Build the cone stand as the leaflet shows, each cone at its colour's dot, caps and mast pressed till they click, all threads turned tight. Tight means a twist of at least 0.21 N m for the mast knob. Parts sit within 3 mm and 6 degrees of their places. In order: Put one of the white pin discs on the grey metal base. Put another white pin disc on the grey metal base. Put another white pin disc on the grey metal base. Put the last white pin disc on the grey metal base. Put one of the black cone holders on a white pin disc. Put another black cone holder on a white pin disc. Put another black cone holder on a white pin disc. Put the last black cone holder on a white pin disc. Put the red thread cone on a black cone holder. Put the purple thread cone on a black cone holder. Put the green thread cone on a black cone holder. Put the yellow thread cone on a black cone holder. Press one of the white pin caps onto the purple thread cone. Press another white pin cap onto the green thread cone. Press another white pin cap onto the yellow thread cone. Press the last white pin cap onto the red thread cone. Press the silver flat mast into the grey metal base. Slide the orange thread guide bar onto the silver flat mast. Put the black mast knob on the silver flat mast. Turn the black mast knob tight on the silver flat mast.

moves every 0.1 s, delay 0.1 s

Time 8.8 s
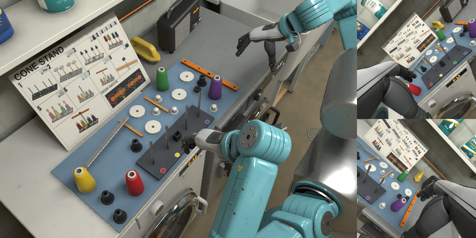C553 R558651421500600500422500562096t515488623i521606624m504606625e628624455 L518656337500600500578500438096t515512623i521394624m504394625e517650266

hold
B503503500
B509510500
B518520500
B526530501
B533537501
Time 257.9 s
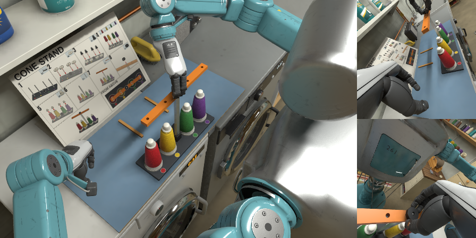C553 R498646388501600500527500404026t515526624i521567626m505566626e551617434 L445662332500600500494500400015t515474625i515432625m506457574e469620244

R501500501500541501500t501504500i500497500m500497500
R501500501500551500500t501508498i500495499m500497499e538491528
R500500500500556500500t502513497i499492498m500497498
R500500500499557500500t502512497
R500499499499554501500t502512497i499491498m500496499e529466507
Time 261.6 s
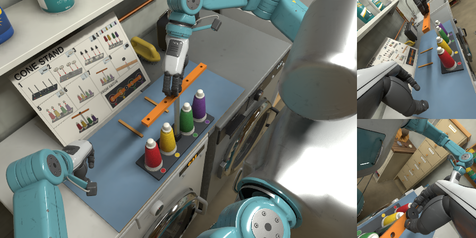C553 R498646389500600500466500406025t515526625i521566626m504566625e564615445 L445662332500600500494500400015t515474625i515432625m506457574e468620244

R499500500t502527490i499483494m500493497
R499500500500504500500i499482494m500493498
R499499500500513500500
R499499500500525500500
R499500500500537501500e521481508
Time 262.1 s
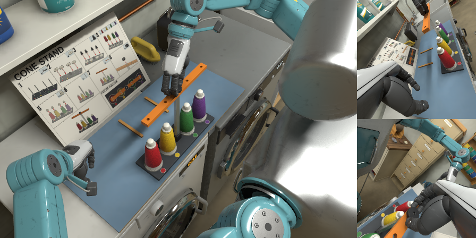C553 R498647389501600500454500411021t515529624i521565625m504565624e565614445 L445662332500600500494500400015t515474625i515432625m506457574e468620244

R499500500500544501500
R499500500500547500500
R499500500500547500500
R499500500500547500500
R499500501499544501500e495470484
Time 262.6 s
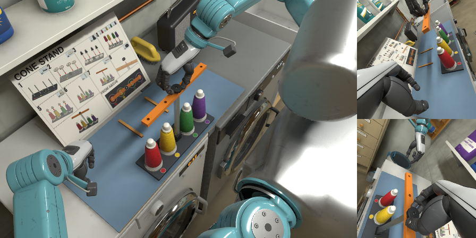C553 R498647388501600501405501470021t515529624i521565625m504565624e574601446 L445662332500600500494500400015t515474625i515432625m506457574e468620244

R499499501500537501500
R499499501500529500500
R499500501500521500500
R499500501500514500500t503523492i499485495
Rt503526490i499484494m501493497
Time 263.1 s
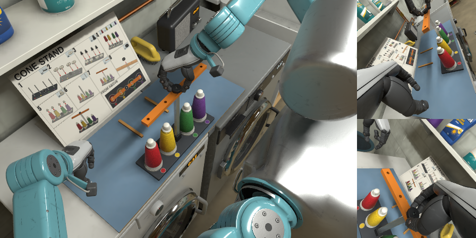C553 R498647388500600500403500524021t515529624i521565625m504565624e570591439 L445662332500600500494500400015t515474625i515432625m506457574e469620244

hold
hold
R499499501500509500500
R499499501500520500500
R499500501500532500500e484484476
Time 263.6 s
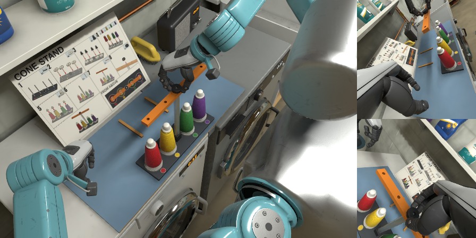C553 R498647388500600500406500535021t515529624i521565625m505565624e568589437 L445662332500600500494500400015t515474625i515432625m506457574e469620244

R499500501499541500500
R499499501500546500500
R500499501500546499500e475490463
R500499501500539499500
R500499501500532500500
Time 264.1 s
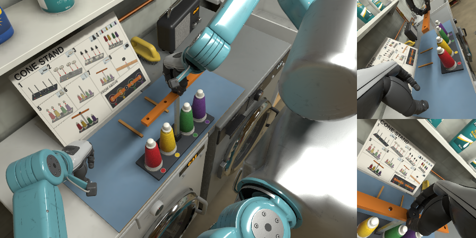C553 R498647388500600500453500588021t514529624i521564625m505565624e557583422 L445662332500600500494500400015t515474625i515432625m506457574e468620244

R501499501500524500500t506526491i499485495m500492497
R501499501501516500500
R501499501500509499500
hold
Rt508526491
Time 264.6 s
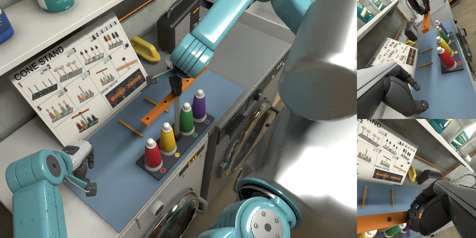C553 R497647388500600500483500599021t512529624i522564625m504565624e552583414 L445662332500600500494500400015t515474625i515432625m506457574e468620244

R501500501500500500500
hold
hold
R501499500500509499500t508527490
R501499500500520499500e487512493
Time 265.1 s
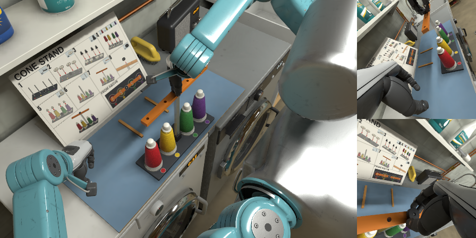C553 R497647389499600500485500599021t513529624i522564625m504565624e552583414 L445662332500600500494500400015t515474625i515432625m506457574e469620244

R501500500500532500500e480524494
R501500501500539500500
R501500500500536500500
R501499500500527500500e493501486
R502499500499515499500t510526490m500491496
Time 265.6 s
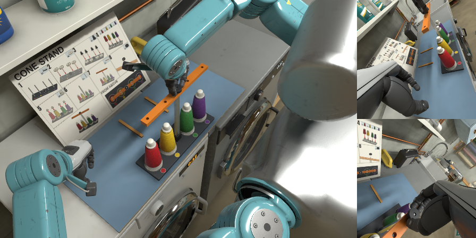C553 R497647389500600500540500592020t512529624i522564625m504565624e544590409 L444662332500600500494500400015t515474625i515432625m506457574e468620244

hold
R502499500500502500500
hold
R502499499t512526490
hold
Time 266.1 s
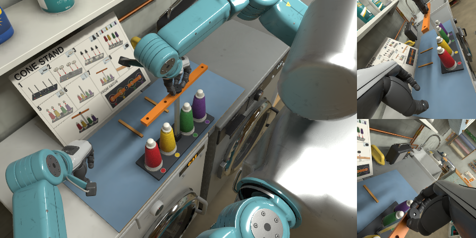C553 R497647389500600500548500588020t512529624i522563625m504565624e543590407 L444662332500600500494500400015t515474625i515432625m506457574e468620244

Rt506514497i498492498m500495499
Rt499500500i500499500m500499500
Rt499499500i500501500m500501500
Rt499499500i500501500m500502500
Rt500499500i500502500m500503500
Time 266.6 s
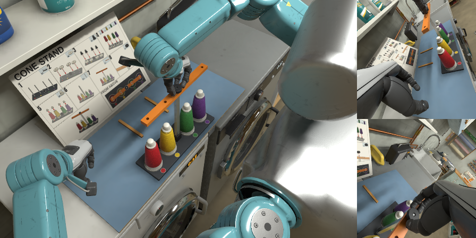C553 R498646389500600500548500588024t512527624i523565625m503566624e543590407 L445662333500600500494500400015t515474625i515432625m506457574e468620244

Rt500498500i500502500m500503500
Rt501494499i499506499m500505500
R500501500t502495500i499506500m501503501
Rt502497500i499504500m501503501
hold
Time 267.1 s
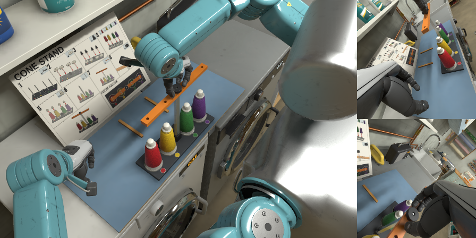C553 R498646389500600500548500588035t514521624i522572625m504571625e543590407 L445662332500600500494500400015t515474625i515432625m506457574e469620244

R500500500500495500500
R500500500500486500500
R500500500500473500500
R500500500500459500500e515490519
R500499500500449500500e524482522
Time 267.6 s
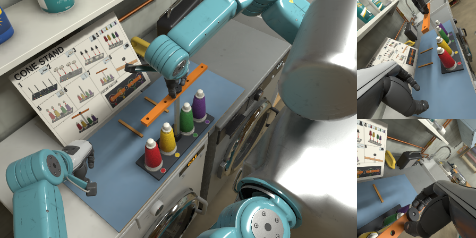C553 R498647389500600500522500598036t514521624i522572625m504572625e545589409 L445662332500600500494500400015t515474625i515432625m506457574e468620244

R501499500500446500500t501500500e529482526
R501500500500445500500
R500500500499445500500
R500500500499450500500
R500500501500459500500
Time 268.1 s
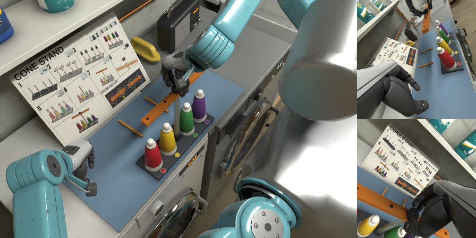C553 R498647388500600500431500573036t515521624i522572625m504572625e558585425 L445662332500600500494500400015t515474625i515432625m506457574e469620244

R500500500500472500500
R500500500500487500500
hold
hold
Rt500502500i499498500m500497500
Rt500507500i499493500m500492500
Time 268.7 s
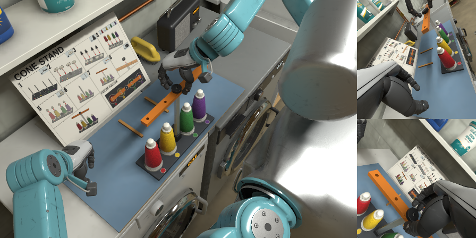C553 R498646388500600500411500546036t515521624i522572625m504572625e565589435 L445662332500600500494500400015t515474625i515432625m506457574e468620244

Rt500506500i500494500m500495500
Rt500507499i500496499m500498499
Rt501516496i500491497m500496498
Rt502525491i499485495m500493497
R499499500500501500500t503525491i499484495m500493497
